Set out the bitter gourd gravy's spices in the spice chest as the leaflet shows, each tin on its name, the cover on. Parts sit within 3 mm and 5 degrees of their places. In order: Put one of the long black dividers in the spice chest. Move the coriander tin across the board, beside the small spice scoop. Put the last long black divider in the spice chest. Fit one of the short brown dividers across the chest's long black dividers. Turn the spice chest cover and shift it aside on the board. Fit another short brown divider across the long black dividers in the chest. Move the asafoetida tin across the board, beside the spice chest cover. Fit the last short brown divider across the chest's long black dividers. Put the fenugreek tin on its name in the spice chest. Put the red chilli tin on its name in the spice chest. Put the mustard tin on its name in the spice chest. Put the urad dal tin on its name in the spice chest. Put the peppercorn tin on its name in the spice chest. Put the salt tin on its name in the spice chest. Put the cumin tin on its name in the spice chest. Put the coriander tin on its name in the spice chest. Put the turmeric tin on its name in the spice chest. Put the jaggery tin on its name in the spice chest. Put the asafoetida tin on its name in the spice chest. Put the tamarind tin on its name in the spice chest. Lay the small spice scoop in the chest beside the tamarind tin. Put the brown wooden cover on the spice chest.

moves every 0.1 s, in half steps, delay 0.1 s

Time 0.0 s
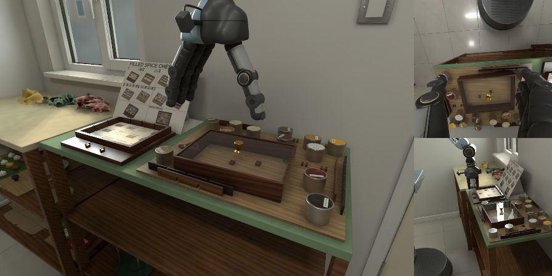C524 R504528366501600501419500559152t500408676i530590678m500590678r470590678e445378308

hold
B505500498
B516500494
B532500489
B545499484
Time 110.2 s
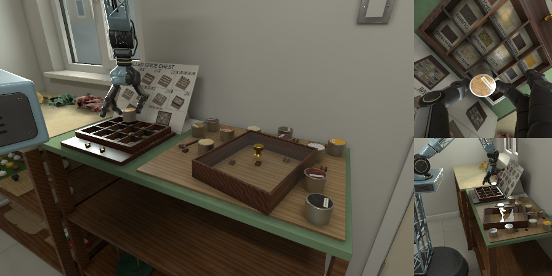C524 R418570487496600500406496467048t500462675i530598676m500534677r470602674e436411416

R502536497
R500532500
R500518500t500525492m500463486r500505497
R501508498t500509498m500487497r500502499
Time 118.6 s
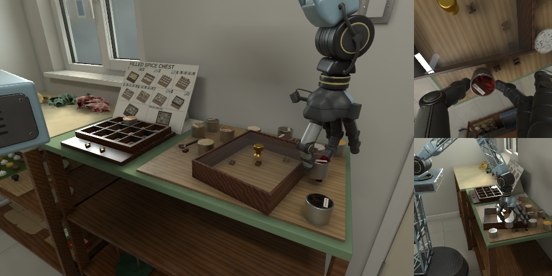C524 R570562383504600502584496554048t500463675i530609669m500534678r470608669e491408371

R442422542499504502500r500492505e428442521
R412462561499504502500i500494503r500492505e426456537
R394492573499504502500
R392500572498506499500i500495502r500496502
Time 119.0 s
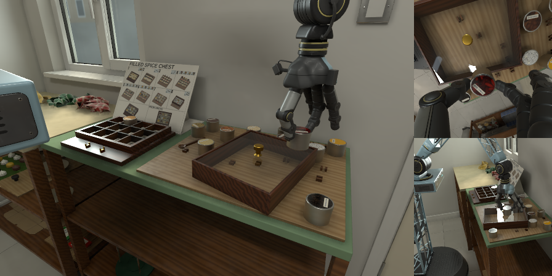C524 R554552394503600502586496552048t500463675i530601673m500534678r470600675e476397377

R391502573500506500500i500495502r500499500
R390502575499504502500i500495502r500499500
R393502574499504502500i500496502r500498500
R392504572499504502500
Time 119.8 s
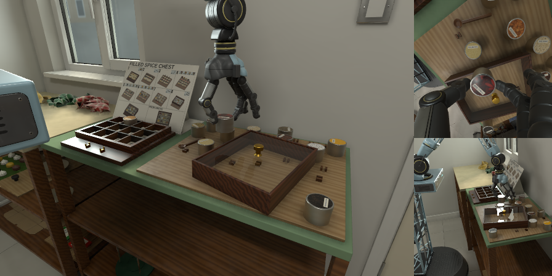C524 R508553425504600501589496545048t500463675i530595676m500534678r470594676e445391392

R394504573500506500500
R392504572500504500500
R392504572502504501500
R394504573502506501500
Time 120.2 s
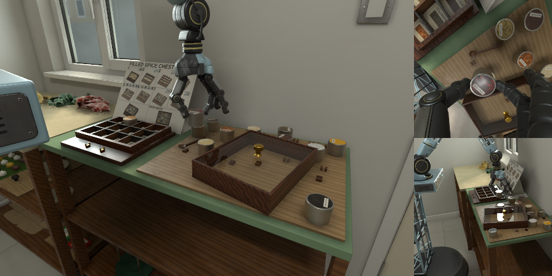C524 R485554441504600501591496541048t500463675i530595676m500534678r470594676e430391398

R394502573500506500500
R391502573500504500500e415514529
R391502573500504500500e417516525
R394504573500504500500
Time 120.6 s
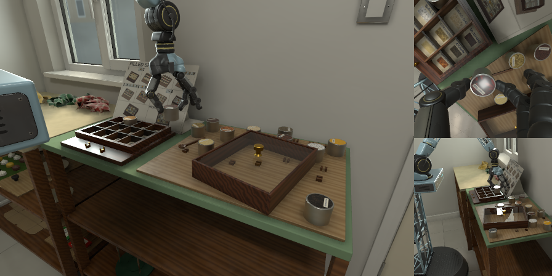C524 R465555454504600501593496538048t500463675i530595676m500534678r470594676e417393403

R395504571500506500500
R394504573
R392502572502504501500
R394504573502506501500
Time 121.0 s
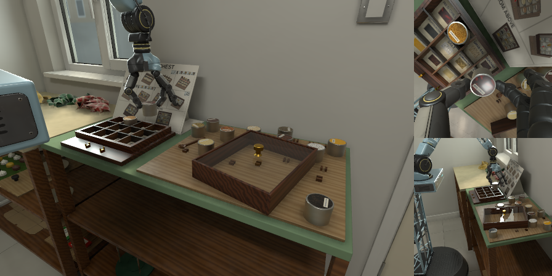C524 R439556472504600501594496534048t500463675i530595676m500534678r470594676e397399408

R394504573500506500500
R392504572500504500500e423538517
R392506572503504499500e425540517
R399512569503506499500
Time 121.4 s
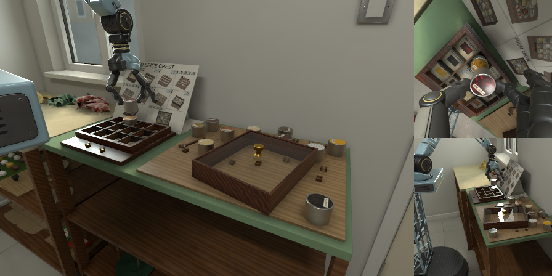C524 R416557487504600501595496530048t500463675i530595676m500534678r470594676e381406412

R423534552
R452554535
R480550515
R494532505
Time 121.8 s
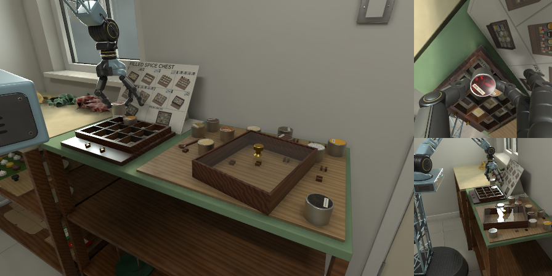C524 R404566495504600500596496528048t500463675i530595676m500534678r470594676e374416417

R501514498
R501506498
R501502498
R501502498500502500500
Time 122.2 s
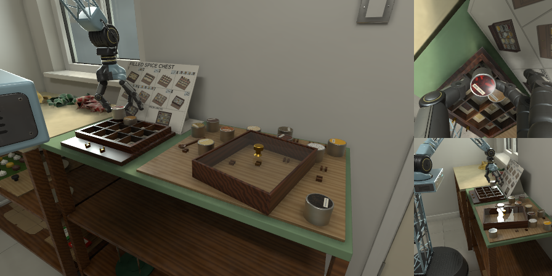C524 R404568496504600501596496528048t500463675i530595676m500534678r470594676e375417418

hold
hold
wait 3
R503498499
hold
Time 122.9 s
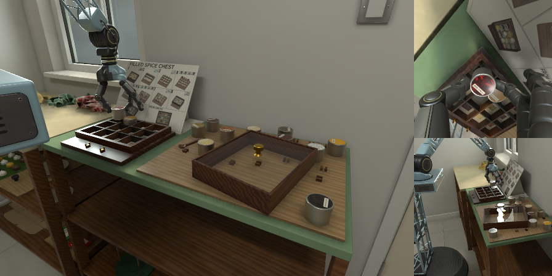C524 R404568495504600501596496528048t500463675i530595676m500534678r470594676e375417418

hold
hold
R498504499
R496512499502498501500
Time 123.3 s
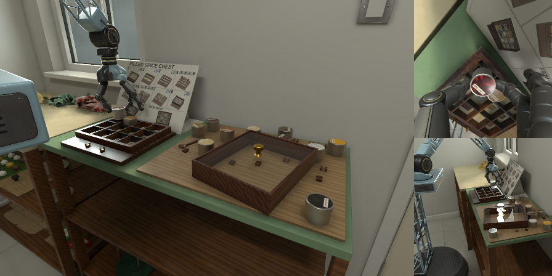C524 R404568495504600501596496528048t500463675i530595676m500534678r470594676e375417418

R496526499
R498534499
R498530499
R500518500t500525492m500461485
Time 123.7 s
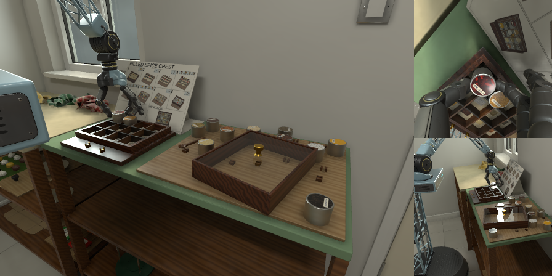C524 R403575495503600501596496528048t500463675i530595676m500534678r470594676e375421421

R500508500t500509498m500486497
R500504500t500499500m500500501
Rm500501500
Rt500499500
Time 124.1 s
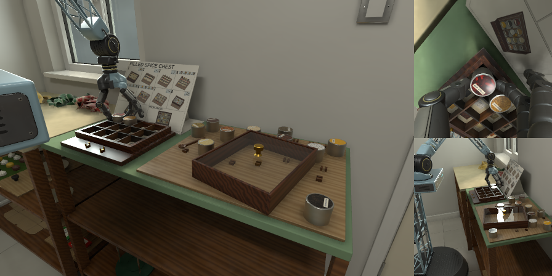C524 R403576496503600502596496528052t500461676i530595676m500537679r470594676e375422422

Rm500500499
Rt500497500m500501499
Rt500494500i500510495m500506499r500510495
Rt500493500i500519490r500517491
Rt500496500i500523486m500504500r500517491
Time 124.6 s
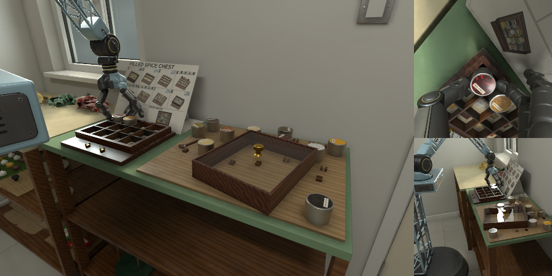C524 R403576496503600502596496528059t500458676i530600674m500540678r470599674e375421421

R501494498t500499500i500515490m500501500r500516489
R501482498i500508494r500514489
R511466495500502500500t500499500i500508493m500501500r500511491
R527446489500504500500
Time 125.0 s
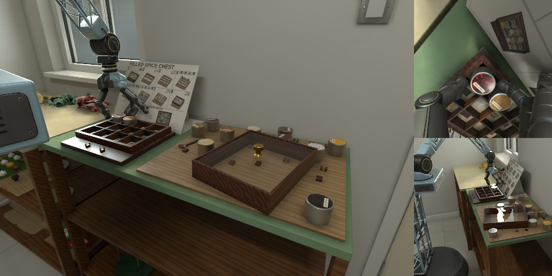C524 R403574495503600502596496528064t500455676i530618663m500543678r470617663e375420421

R552440480500506500500r500503497
R585452464500508500500i500505496r500502499
R608472453498512499500e551468489
R617480450497514501500i500503497e556474492
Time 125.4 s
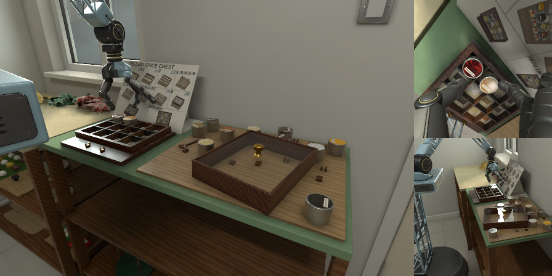C524 R417563490504600502597496523065t500455676i530623659m500543678r470625656e384410416

R617484450499514502500e559478495
R619484451500514500500e565478494
R619484454498514499500e564484495
R620484456498514499500e564488495
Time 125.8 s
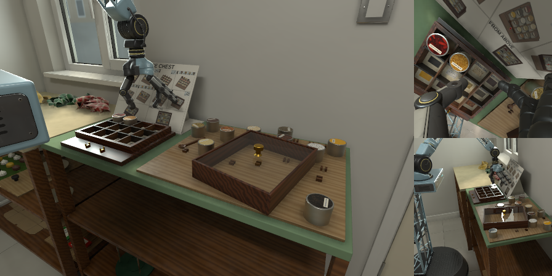C524 R442560479504600501599496513065t500455676i530625657m500543678r470624658e398405414

R621486465500514500500e565496501
R626486475500514500500
R628486491498514499500
R626488507498514499500
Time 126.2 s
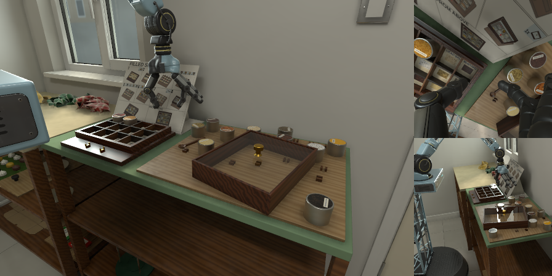C524 R469557473503600501600496503065t500455676i530625657m500543678r470624658e412406415

R625488523500514500500
R624488535500514500500
R617500542500514500500
R608520548501514498500
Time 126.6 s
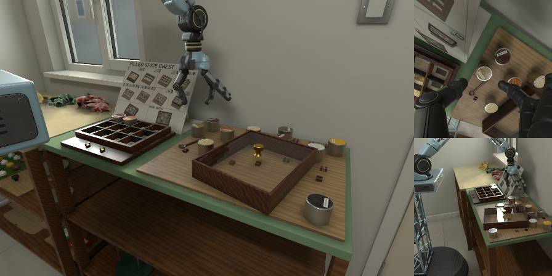C524 R495554478503600499600497493065t500455676i530625657m500543678r470624658e427415421

R580544546501512498500
R537566535e527572535
R501568523
R488548511
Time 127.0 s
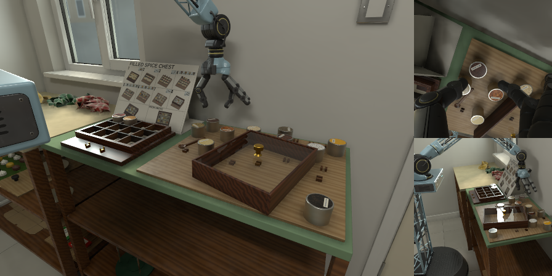C524 R509562486503600499599497486065t500455676i530625657m500543678r470624658e434427426

R492524504
R496512499
R494506501
R497504501
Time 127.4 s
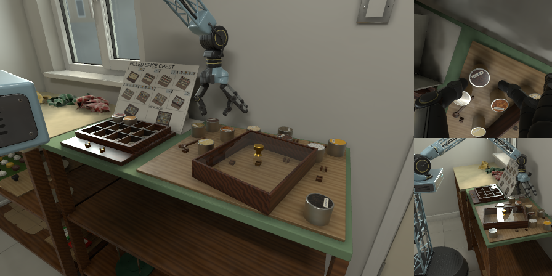C524 R507570487504600499599496486065t500455676i530625657m500543678r470624658e434432429

hold
hold
hold
R496506499
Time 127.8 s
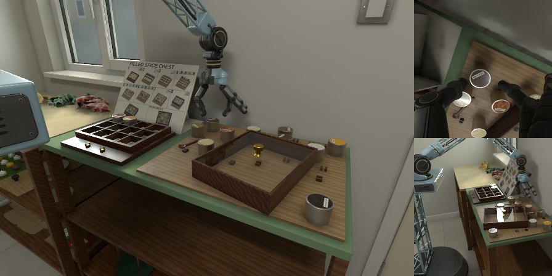C524 R507570487504600499599496486065t500455676i530625657m500543678r470624658e434432429

R494516498
R492530497
R495538497
R499530497
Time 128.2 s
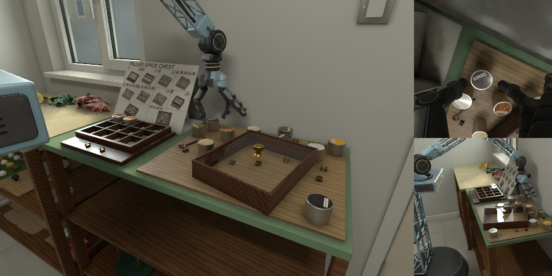C524 R506575487504600499599496486065t500455676i530625657m500543678r470624658e434435430

R501518498t500502500m500499500
R500508500t500505500m500495500
R500506500
Rt500505500m500495500
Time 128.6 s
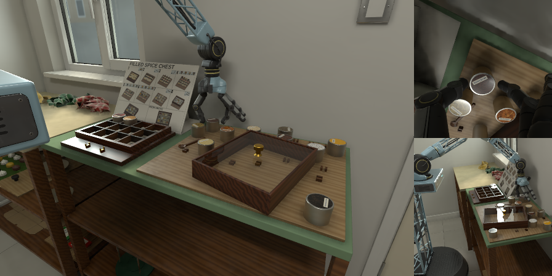C524 R506578487504600499599496486060t500457676i530625657m500541678r470624658e435436430

R500502500t500505500m500496500
Rt500505500m500496500
Rt500499500m500496500
Rt500505499i500499501m500492498
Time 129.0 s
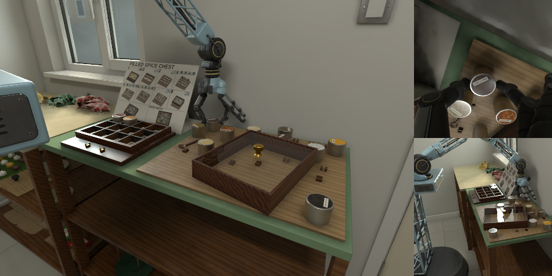C524 R506579487504600499599496486052t500461676i530625657m500537678r470624658e435436431

Rt500518495i500494505m500473492r500497502
R500498500t500530490i500493506m500458483r500494505
R501486498t500533489i500492506m500454481r500491507
R503468495t500533489i500492506m500453480r500493505
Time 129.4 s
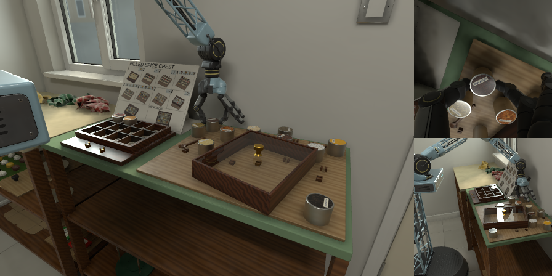C524 R506579487504600499599496486048t500463675i530619661m500534677r470617664e435436431

R505440489500494500500i500492506r500495503
R500420478500484500500i500492505r500499501
R483416457500462500500i500492505r500501499
R464428436499440502500i500492505e488402443
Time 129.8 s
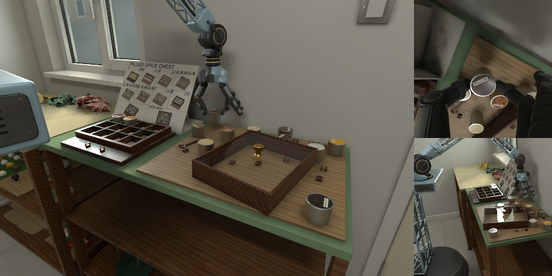C524 R506565484504600500600496494048t500463675i530609668m500535677r470606672e434428426

R451456427499426502500i500492505e495410441
R445480428499422502500i500492505e502424443
R439494436499420502500i500493504
R436496449499420502500
